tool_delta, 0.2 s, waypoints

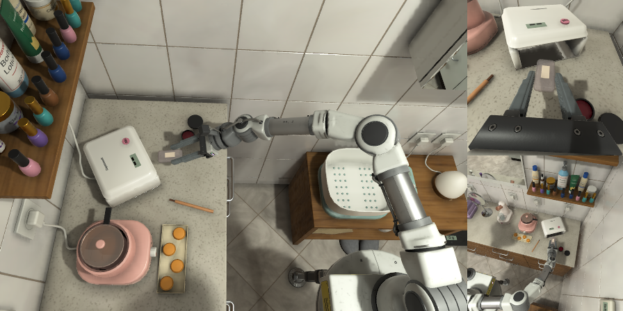R -111 955 449, -85 52 -11, -12 1 99, 39. Camera 1009, 6 90 43, 100 -7 0

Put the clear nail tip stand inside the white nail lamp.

R501502506508502494485
